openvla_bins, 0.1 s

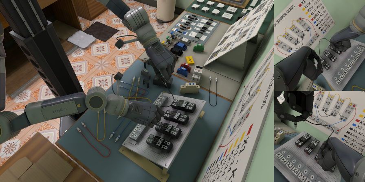R 73 97 686, 50 43 75, 84 -1 -55, 0, tips 15 41 106, 20 49 108, 7 44 64, -10 41 58, -21 41 52. L 98 -39 684, 25 73 64, -49 -47 73, 0, tips 18 -39 106, 19 -50 108, 7 -45 63, -10 -43 56, -22 -42 51. Base. Camera 734, -5 -59 -80

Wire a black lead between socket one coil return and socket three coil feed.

128 128 128 128 128 128 0 128 128 128 128 128 128 128 128 128 127 129 127 128 128 128 128 128 128 128 128 128 0 128 128 128 128 128 128 128 128 128 128 128 128 128 128 128 128 128 128
